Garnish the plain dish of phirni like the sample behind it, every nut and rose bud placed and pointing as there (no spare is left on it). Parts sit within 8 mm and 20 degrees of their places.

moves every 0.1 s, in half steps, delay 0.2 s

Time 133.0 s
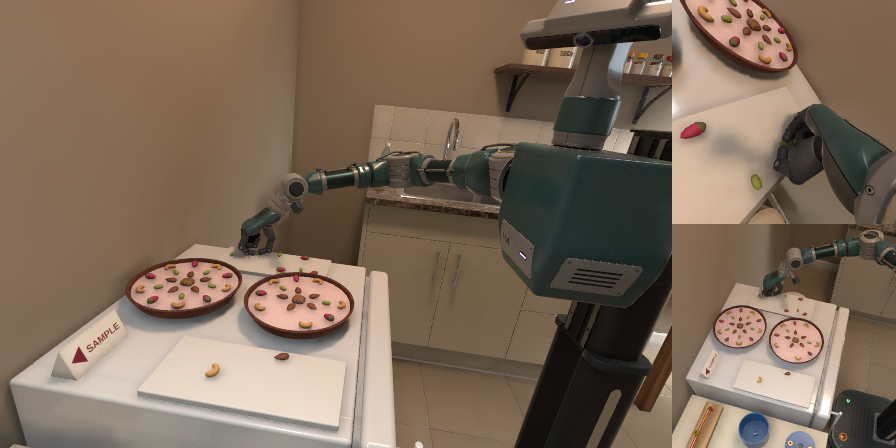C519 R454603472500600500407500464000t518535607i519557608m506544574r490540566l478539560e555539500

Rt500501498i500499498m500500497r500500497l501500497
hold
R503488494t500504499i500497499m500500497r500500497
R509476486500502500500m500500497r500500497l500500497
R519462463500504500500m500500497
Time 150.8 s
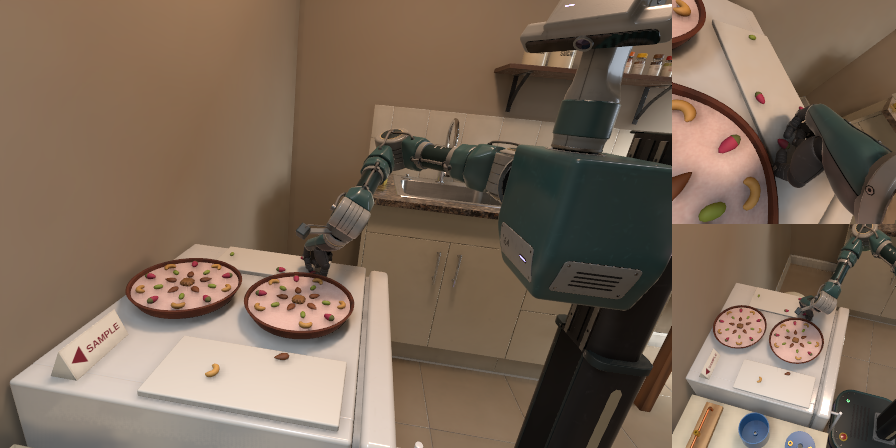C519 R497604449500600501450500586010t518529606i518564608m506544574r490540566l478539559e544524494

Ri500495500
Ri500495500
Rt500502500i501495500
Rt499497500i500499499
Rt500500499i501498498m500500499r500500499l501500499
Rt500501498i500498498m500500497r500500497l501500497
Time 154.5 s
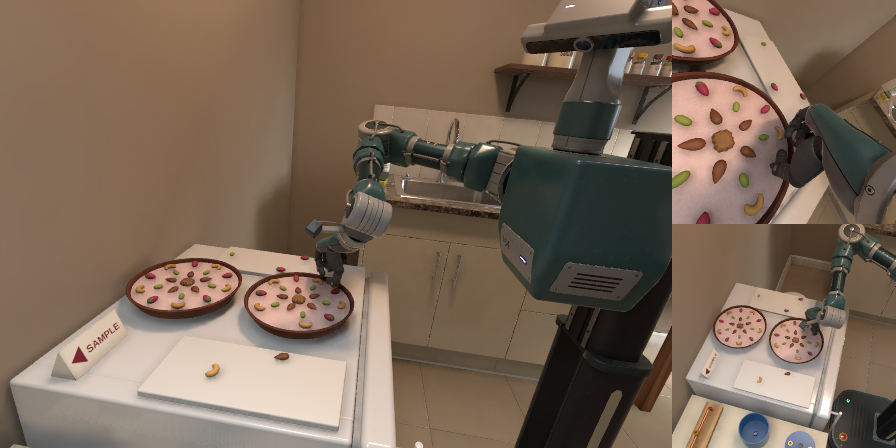C519 R502593427500600500457500590010t518529607i518565608m507544573r490539564l479539559e529519478

R414502577501540502500r500501501
R424506567503536501500r500501501
R445514547503526501500
R467518528501516502500
R486518512
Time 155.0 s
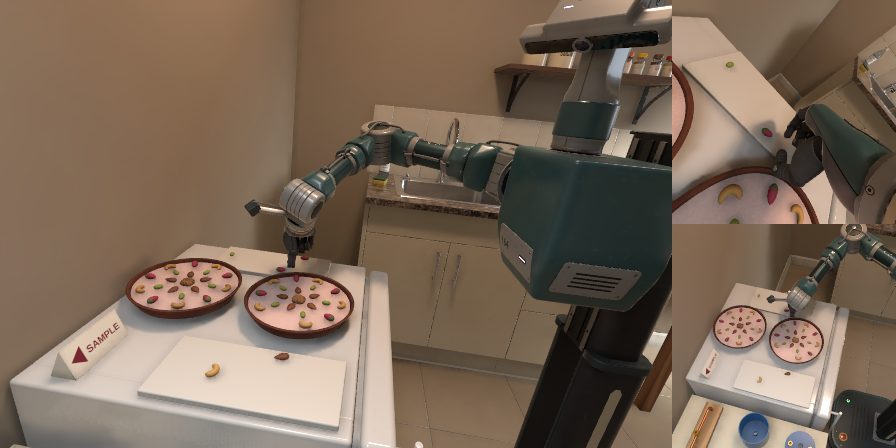C519 R482594446501600500489500599010t518529607i518565608m507544574r490540566l479539560e532520481

R496512502
hold
hold
hold
R497516499
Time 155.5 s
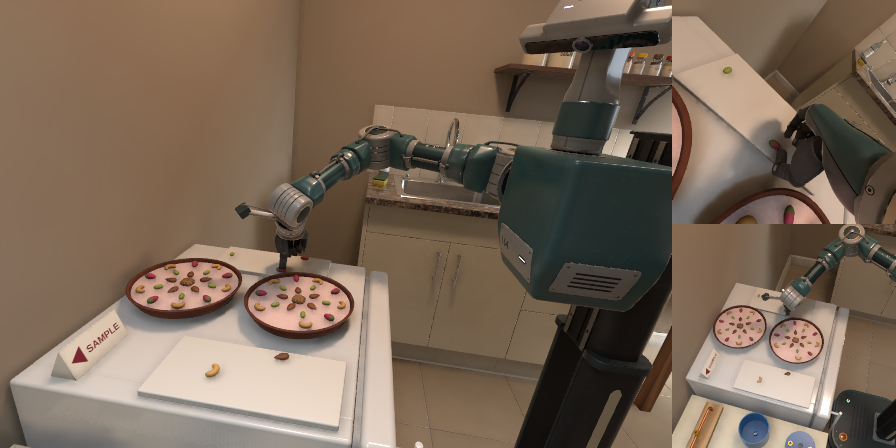C519 R477598450500600501496499600010t518529607i518565608m507544574r490540566l479539560e531522480

R492530502
R494528501
R497516499e495504494
hold
hold
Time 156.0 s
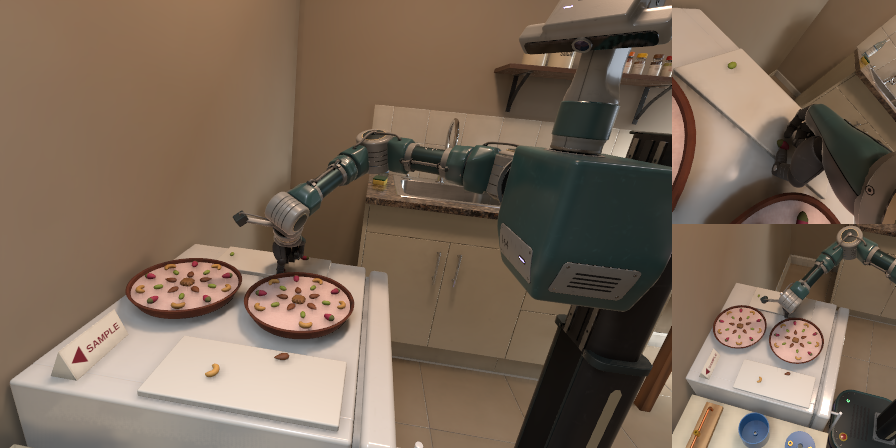C519 R475603451500600501496499600010t518529607i518565608m507544574r490540566l479539560e530525479

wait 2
Rt500505500i501495500
hold
Ri501495500
Ri500495500
Ri500495500
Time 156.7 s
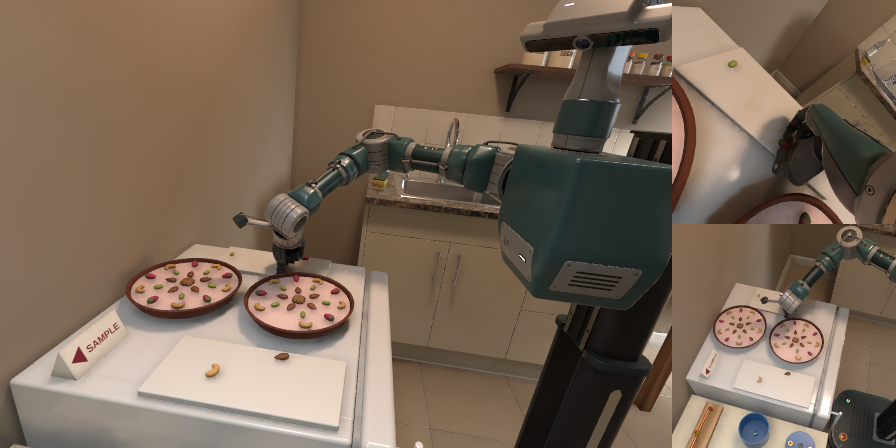C519 R475604451500600501496499600005t518533607i518562608m507544574r490540566l479539560e529525478

Rt500498499i500499499
Rt500500498i500499498m500500498r500500498l500500498
Rm500500497r500500497l501500497
R501494497t500504499i500497499m500500497
R503484496m500500497r500500497l501500497
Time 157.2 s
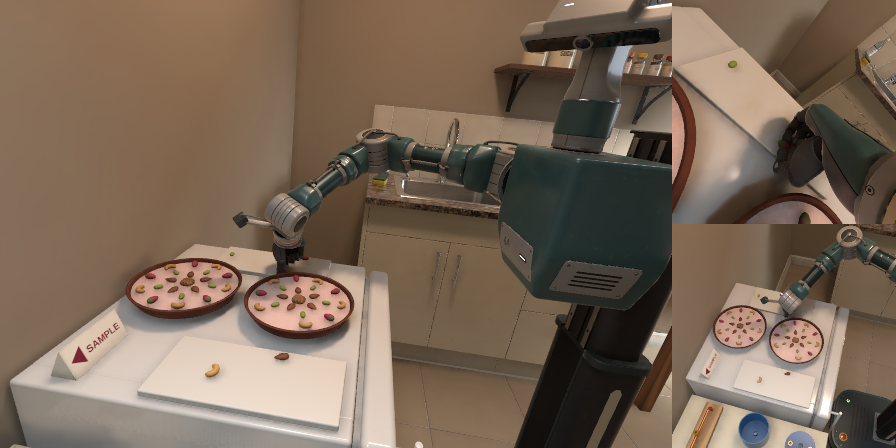C519 R475603451500600501496499600004t517532606i518558607m507544574r490540566l478539560e529525479

R503470489500496500500m500500497r500500497
R505460475500490500500m500500497l500500498
R507458449500476500500i501497499m500500497r500501498l500501498
R510464416500460500500e486474478
R512478390500448500500e476480463
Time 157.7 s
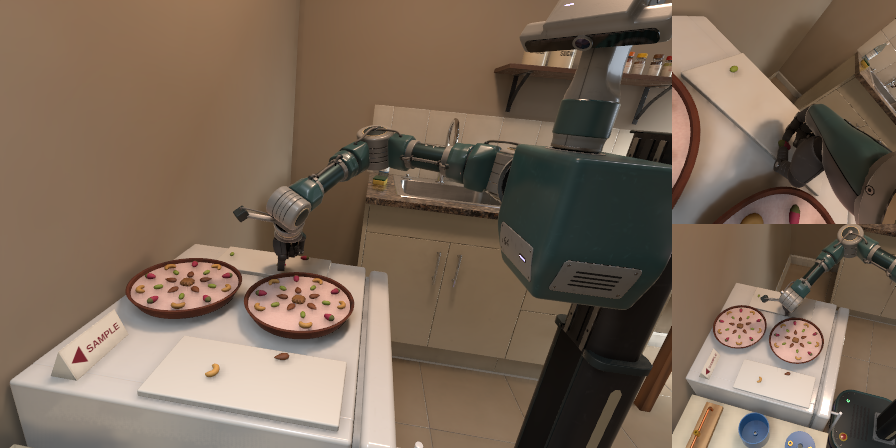C519 R475599449500600500494500600002t517534606i518558608m507544569r490540561l479539556e530522479

R514490375502440499500e470490452
R515498370500436500500e470496448
R516500367499436498500e471496445
R517502374499438498500e473500444
R516506381500444500500e476502445
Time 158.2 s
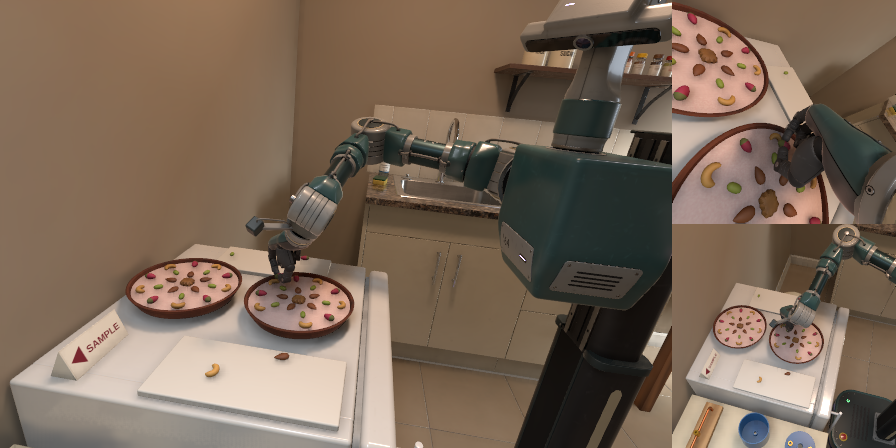C519 R478593420500600501447499585002t517534606i519558608m507544567r490541560l479540554e523518468

R513510405498454501500e482504453
R510516436498468501500
R505518466498482501500
R503516485
R503510496
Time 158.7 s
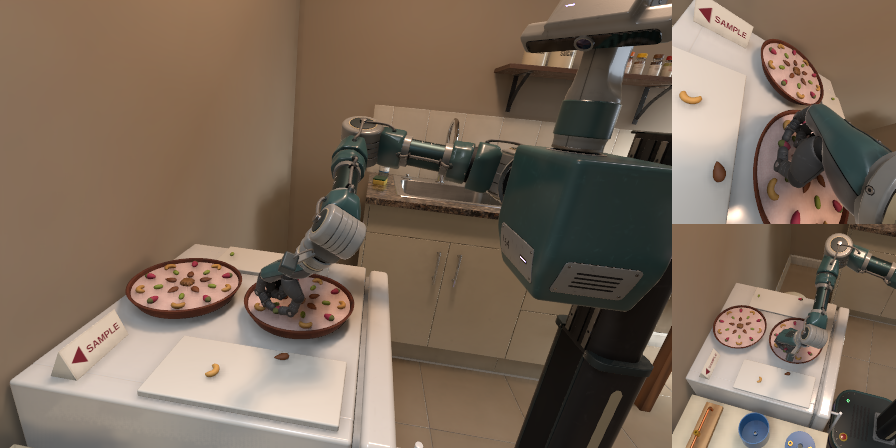C519 R481595394500600501416500554002t517534606i519558608m507544567r490541560l479540554e517518455

R502504499
hold
hold
R502500499500496500500t501502499r500501499
R502502499500494500500t500501500i500499500
Rt500499500i500501500r500499500
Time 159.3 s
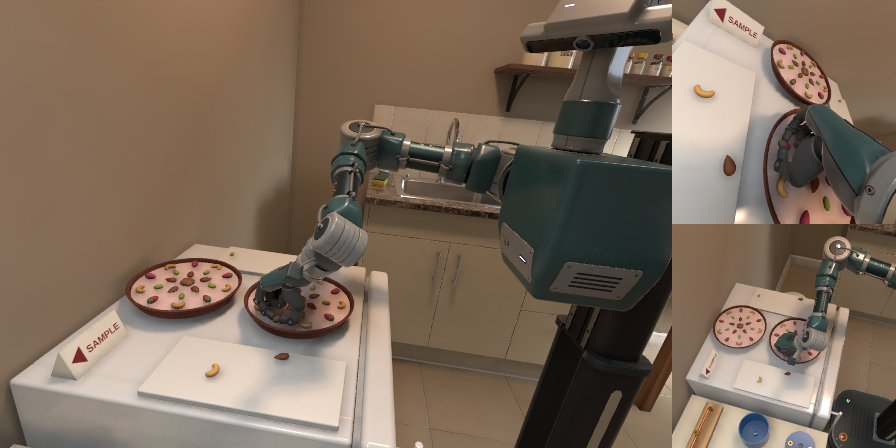C519 R482598391500600500413500549002t517534606i519558608m507544567r490541560l479540554e517520454

Rt500498500r500499501
R502498499t500498500i500502500
R502496499t500497500i500503500
R503482496t500497500i500504500
R503468494t500498500i499504500m500500503r500500502l500500502
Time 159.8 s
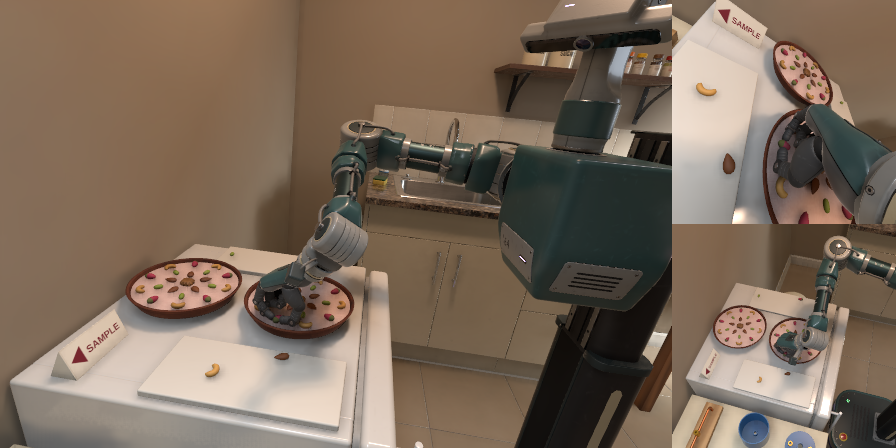C519 R482598391500600500412500547004t517532606i519559608m507544567r491540560l479540554e517520455

R508458489m500500505l500498503
R510454484m500500506e501470493
R509456482r500500502l500499503
R509468482m499500503
R508484489r500500502
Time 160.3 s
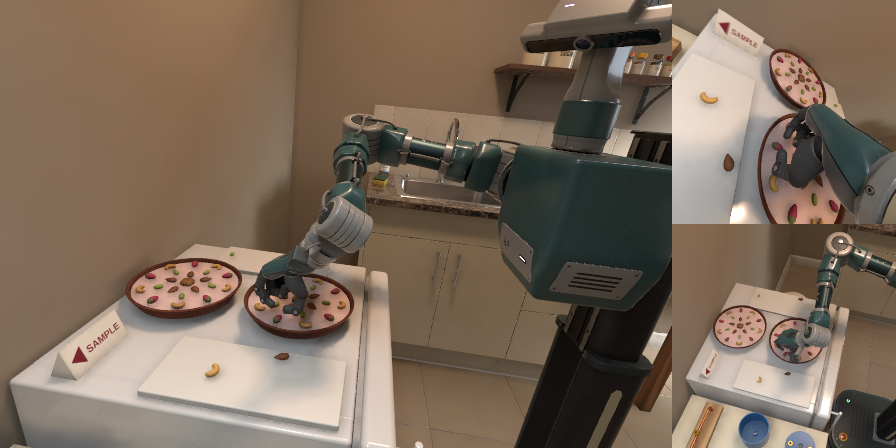C519 R483590390500600500412500547009t517529606i518564608m507544571r491540562l479539556e518515454

R504494495r499500502l501500501
hold
Rr500500502l500500501
hold
Rr500500501
R502500499
